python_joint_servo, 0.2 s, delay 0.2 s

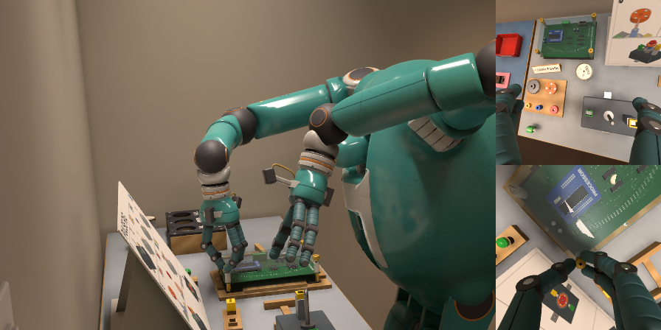R joints 85 26 -73 86 -97 88 113, 433 20 76, -5 1 -100, -79 61 5, 6, tips 0 -12 145, 12 11 147, -12 11 147. L joints 57 112 -54 137 -109 66 -36, 377 424 202, 43 23 -87, 5 -97 -23, 126, tips 0 84 140, 12 -83 141, -12 -83 141. Torso joints 480. Base. Camera 611 1691 600, -14 -97 -18, -99 15 -7
right.servo_j([1.487, 0.453, -1.272, 1.498, -1.698, 1.528, 1.980])
right.gripper.move(0.006)
right.move_thumb(0.000, -0.012, 0.145)
right.move_index(0.012, 0.011, 0.147)
right.move_middle(-0.012, 0.011, 0.147)
left.servo_j([0.996, 1.959, -0.935, 2.391, -1.905, 1.146, -0.625])
left.gripper.move(0.126)
left.move_thumb(0.000, 0.084, 0.140)
left.move_index(0.012, -0.083, 0.141)
left.move_middle(-0.012, -0.083, 0.141)
torso.move(0.480)
base.move(0.000, 0.000, 0.000)

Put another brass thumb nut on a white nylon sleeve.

right.servo_j([1.477, 0.461, -1.263, 1.511, -1.705, 1.525, 2.148])
right.gripper.move(0.007)
right.move_thumb(0.000, -0.014, 0.145)
right.move_index(0.012, 0.012, 0.147)
right.move_middle(-0.012, 0.013, 0.147)
left.servo_j([0.996, 1.959, -0.935, 2.391, -1.905, 1.147, -0.625])
